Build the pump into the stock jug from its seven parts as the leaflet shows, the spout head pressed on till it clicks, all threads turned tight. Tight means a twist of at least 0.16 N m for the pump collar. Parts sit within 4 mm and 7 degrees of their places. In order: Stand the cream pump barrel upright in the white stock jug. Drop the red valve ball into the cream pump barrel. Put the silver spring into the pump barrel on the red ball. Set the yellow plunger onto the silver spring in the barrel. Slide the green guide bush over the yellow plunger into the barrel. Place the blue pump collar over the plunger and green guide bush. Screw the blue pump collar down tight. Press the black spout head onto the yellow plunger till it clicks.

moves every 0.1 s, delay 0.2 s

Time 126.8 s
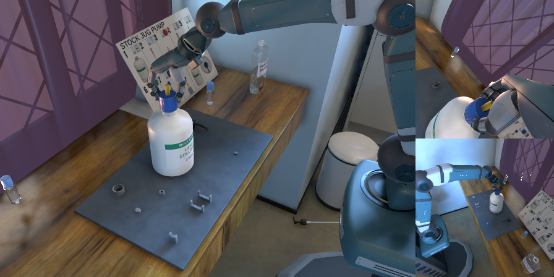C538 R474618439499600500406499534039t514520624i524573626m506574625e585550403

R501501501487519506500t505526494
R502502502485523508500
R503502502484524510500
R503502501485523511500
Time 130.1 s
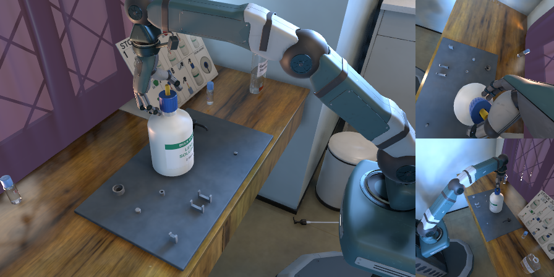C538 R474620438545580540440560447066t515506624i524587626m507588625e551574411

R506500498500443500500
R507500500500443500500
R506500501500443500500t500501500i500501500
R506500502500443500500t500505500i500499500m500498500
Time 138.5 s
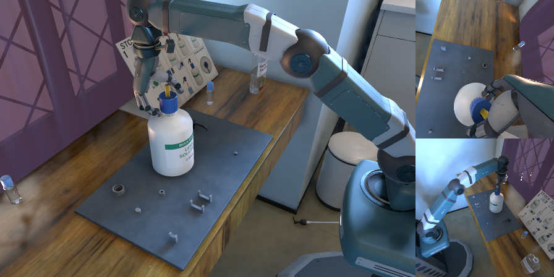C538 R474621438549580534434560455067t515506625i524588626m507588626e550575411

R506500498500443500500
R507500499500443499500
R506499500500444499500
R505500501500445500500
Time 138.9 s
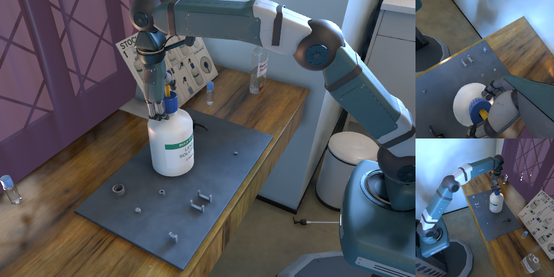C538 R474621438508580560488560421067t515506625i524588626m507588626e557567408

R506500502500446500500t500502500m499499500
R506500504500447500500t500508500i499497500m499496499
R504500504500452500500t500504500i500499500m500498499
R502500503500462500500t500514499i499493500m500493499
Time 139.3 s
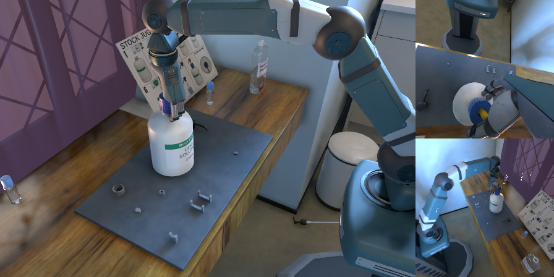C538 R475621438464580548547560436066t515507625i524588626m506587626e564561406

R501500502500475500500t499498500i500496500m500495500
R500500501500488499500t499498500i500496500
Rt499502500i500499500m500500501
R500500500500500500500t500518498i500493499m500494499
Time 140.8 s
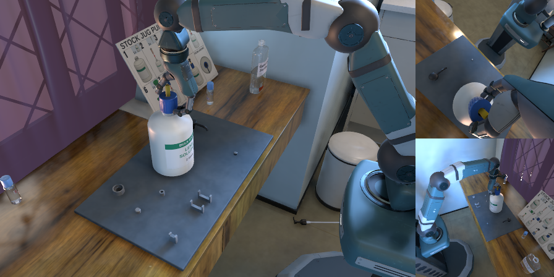C538 R475621438449580531568560458052t514512624i524580625m506579625e566560407

R496501496500551500500t503515499i499495500m500495499
R495501497500554500500t503515499
R494501498500555500500i499496500
R494501500500556500500
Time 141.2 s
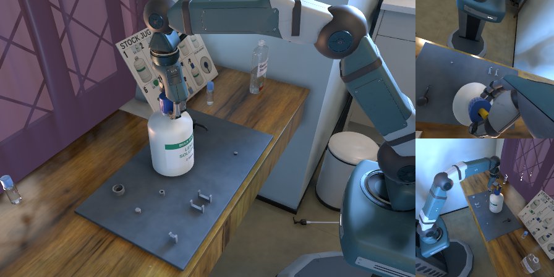C538 R474621438479580556528560425053t514511625i524580625m506579625e560564407

R495501501500556500500t504515499
R495501502500557500500
R495501503500558501500
R496501504500559500500t505516498i500494499
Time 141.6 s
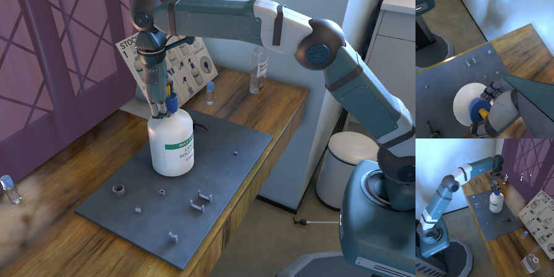C538 R474621438526580554466560428053t513512625i523580626m506580625e552572409

R497501505500559500500t506516498m500494498
R498501506500559500500
R499501506500559500500
R501501505500560500500m500493499
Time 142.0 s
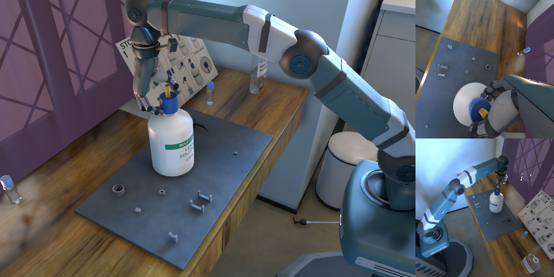C538 R473621438558580518424560476053t514513624i524581625m506580625e548578414

R502501505500560500500
R503501505500559500500
R504501504500558500500
R505501503500558500500
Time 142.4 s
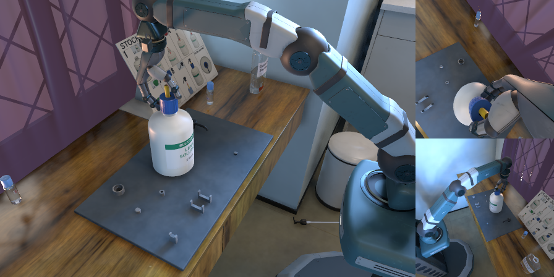C538 R474622439552580469432560541053t515513624i524581625m506580625e551576416

R505501501500558500500
R505501500500557500500
R505501499500556500500
R505502498500556500500t504513499
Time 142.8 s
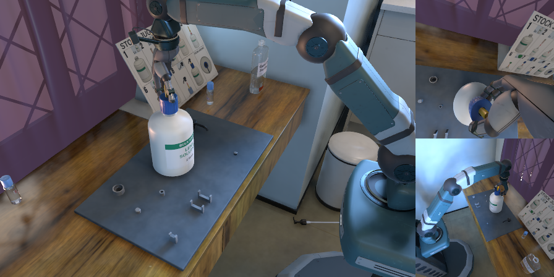C538 R474622440513580441483560578053t515513624i524582625m506580625e559568415

R505502497500555500500
R504501496500554500500
R503501495500554500500
R503501495500553499500t503514499i499492500
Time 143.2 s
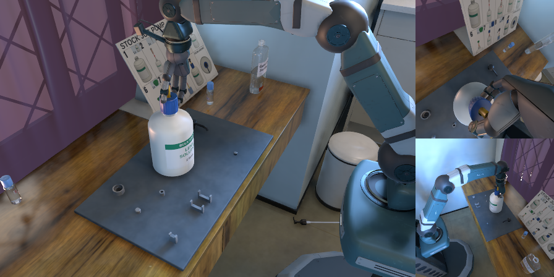C538 R475622439468580449542560568053t516513624i524582625m506580625e566561412

R502501494500552500500
R501501494500552500500
R500501495500547500500
R499501496500539499500
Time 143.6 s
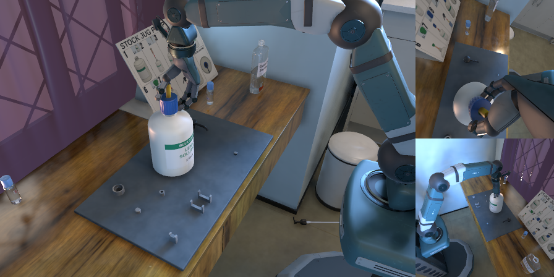C538 R475622438441579484577561521053t517513625i524582625m506580625e569559409

R499501497500526499500
R499501499500512500500t501514498
hold
hold
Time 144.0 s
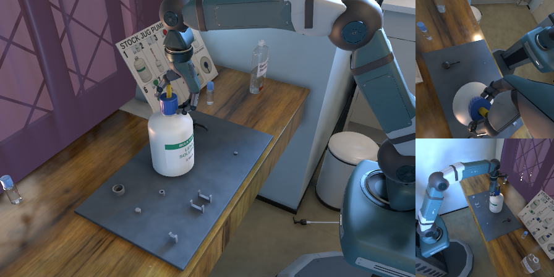C538 R475622438440580507579560490053t517513625i524581625m506580625e568559407

hold
Rt501508499i500496500m500496499
Rt500501500i500499500m500499500
Rt500498500i500502500m500502500
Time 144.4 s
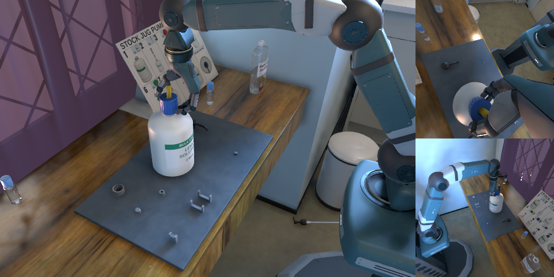C538 R475622438440580508579560490053t516513624i524581625m506580625e568559407

Rt500498500i500502500
Rm500502500
hold
R500501500500496500500t500497500i500503500m500504500
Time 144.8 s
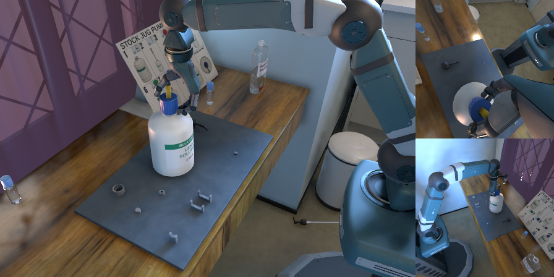C538 R475622438440580508579560490057t516510624i524584625m506582625e568559407

R500500502500486500500i500504500
R500500503500473500500t500496500i500506500m500505500
R499499505500460500500i500502500
R498500505500452500500
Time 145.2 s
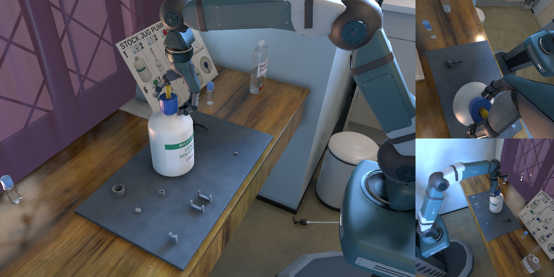C538 R475622438440580496580560506064t516508624i524587625m506586625e568559408

R497500506500449500500t499499500
R497500505500448500500
R496500504500448501500
R495500503500447501500
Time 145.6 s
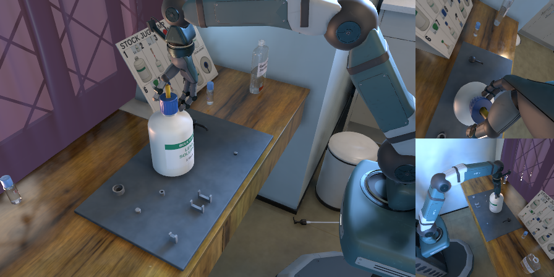C538 R475622439457580458557560556067t515506624i524588625m506588625e567561411

R495500501500446500500
R494500501500446500500
R494500500500445500500
R494500499500444501500
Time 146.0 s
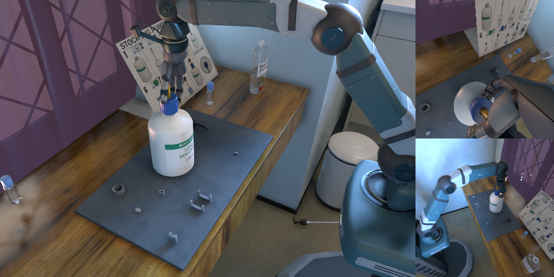C538 R474622439498580440503560580067t515505624i524588625m506588625e561566414

R495500497500444500500
R495499496500443500500
R496500495500443500500
R497500494500442500500
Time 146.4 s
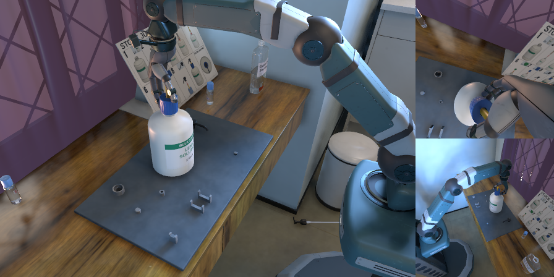C538 R474622439542580457444560557067t515505624i524588625m506588625e553573416

R499500494500441500500
R500500494500442500500
R501499494500442500500
R502500494500441500500
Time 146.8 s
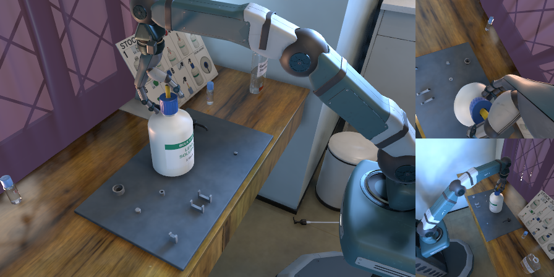C538 R473622438560580502420560497067t515505624i524588625m506588625e549578414

R503500494500442500500
R504499495500442500500
R506499497500443500500
R506500498500443500500
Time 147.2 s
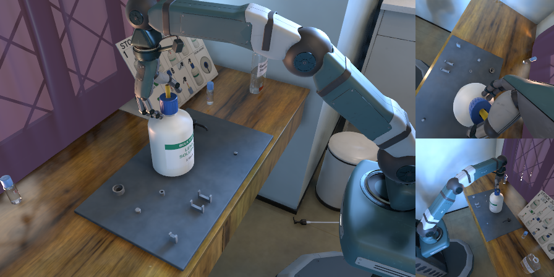C538 R474622438538580546448560439067t515505624i524588625m506588625e551574410

R506500499500443500500
R506500500500444499500
R506499501500445499500
R506499502500446500500t500502500m500499500
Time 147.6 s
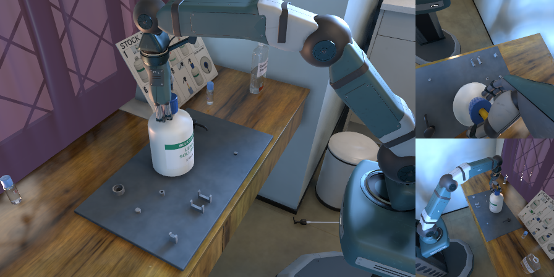C538 R474622438493580560509560421067t515505624i524588625m506588625e558566407

R505499503500447500500t500508500i500497500m500496500
R504500504500451500500t500502500i500499500m500499500
R503500504500460500500t501512499i500493500m500494499
R502500502500471500500t500504500i500495500m500495500
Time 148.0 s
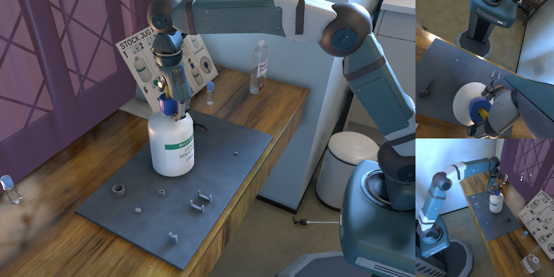C538 R475622438454580539560560448061t515510624i524586625m506585625e565561407

R500500501500485500500t500504500
R500500500t500503500m500499500
Rt500517498i499493500m500494499
Rt501529494i499486498m500488497
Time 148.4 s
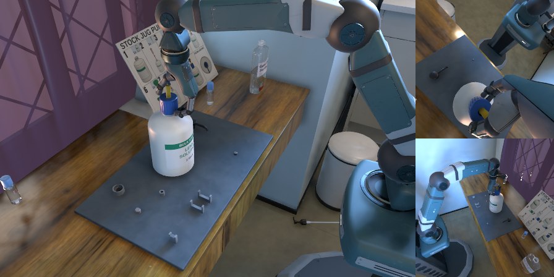C538 R475622438445580526572560466054t516513624i524583625m506582625e567560407

Rt501530494m500487497
Rt501527494i499486498m500486496
Rt501522496i499489499m500488497
Rt501517497i499492499m500490498
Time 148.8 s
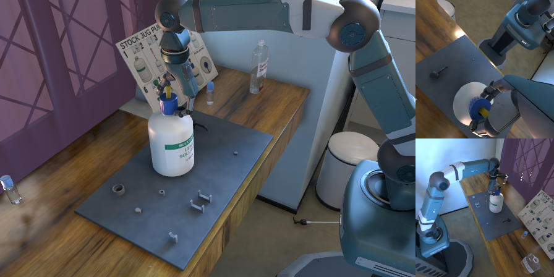C538 R475621438445579526572561466050t515516624i524581625m506582625e567559407

Rt501513498i499494499m500492498
Rt501510499i499495500m500493499
R499501499500504499500t500508499i499497500m500495499
R499501498500515499500
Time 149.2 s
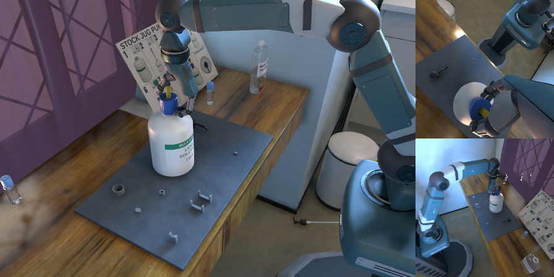C538 R475622438445579526572561465051t515515624i524581625m506582625e567559407

R498501497500527500500
R497501496500540500500t501510499i499496500m500494499
R495501496500549500500t502512499i499495500
R494501497500553500500
